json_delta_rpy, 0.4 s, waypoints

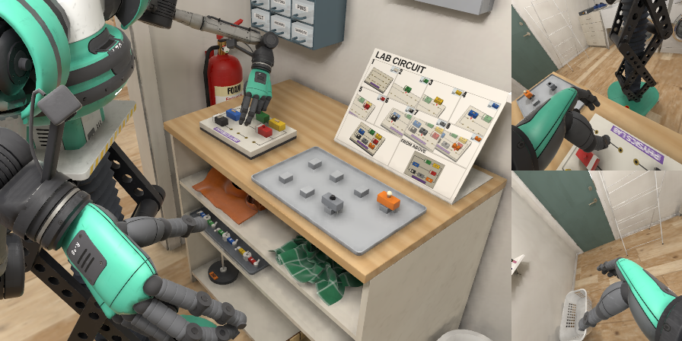R 347 -446 425, 71 49 -51, 43 -87 -23, 96, tips 15 -12 123, 21 106 124, 4 106 125, -13 107 122, -28 104 102. L 248 475 118, -33 -9 -94, -18 98 -3, 60, tips 15 -9 124, 24 -84 125, 7 -84 125, -10 -39 64, -22 -40 58. Base. Camera 434 -776 766, -10 83 -56, 99 11 -2

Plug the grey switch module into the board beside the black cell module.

{"right": {"position": {"x": 0.2, "y": -0.2, "z": -0.7}, "rotation": {"roll": -0.1, "pitch": -0.1, "yaw": 0.0}}, "left": {"position": {"x": 55.2, "y": -70.6, "z": -1.0}, "rotation": {"roll": -0.5, "pitch": 1.9, "yaw": 30.6}, "thumb": {"thumb_x": 0.1, "thumb_y": 0.0, "thumb_z": 0.0}, "index": {"index_x": 0.2, "index_y": -0.3, "index_z": 0.0}, "middle": {"middle_x": -0.1, "middle_y": -0.6, "middle_z": 0.0}, "ring": {"ring_x": 0.0, "ring_y": -0.4, "ring_z": 1.6}, "little": {"little_x": 1.0, "little_y": 0.0, "little_z": 0.9}}, "base": {"forward": -0.1, "left": 0.0, "turn_left": 0.0}}
